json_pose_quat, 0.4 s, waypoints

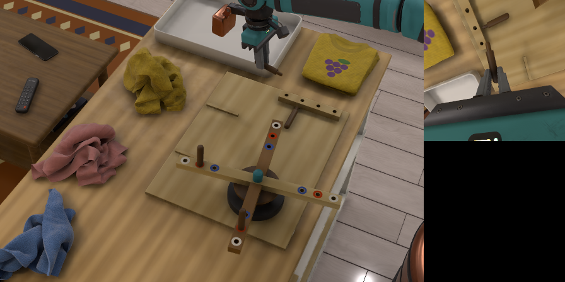R 778 -313 139, -14 8 -99, 48 88 0, 15. Camera 788 1028 1348, 6 -65 -76, -99 -11 2
{"arm": {"position": [0.778, -0.313, 0.139], "rotation": [0.080, -0.247, -0.965, -0.022], "gripper": 0.015}}

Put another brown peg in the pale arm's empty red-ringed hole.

{"arm": {"position": [0.738, -0.221, 0.158], "rotation": [-0.108, -0.071, -0.992, 0.008], "gripper": 0.000}}
